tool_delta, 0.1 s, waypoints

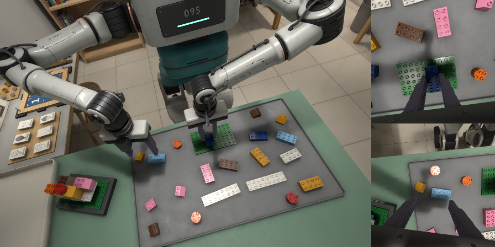R -237 589 266, 0 100 0, 100 0 -1, 80. L -12 649 344, 0 100 -1, -98 0 -22, 30. Base. Camera 1470, -13 84 52, 99 15 0

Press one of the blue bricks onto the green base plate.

R500500500500500499500 L500500504501499500490 B500500500
